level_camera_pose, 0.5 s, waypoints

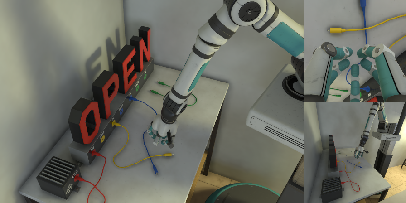R 32 1019 832, -20 97 15, -68 -25 68, 24, tips 0 -22 145, 18 -6 144, 11 15 144, -11 15 144, -19 -6 144. Base. Camera 1117, 0 70 72, 100 0 0
R508755458480597515432475568024t500500500i500500500m500500500r500500500l500500500 B500500500

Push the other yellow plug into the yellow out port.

R515756458500600507457493590029t500500501i503499502m502504502r498504502l497499502
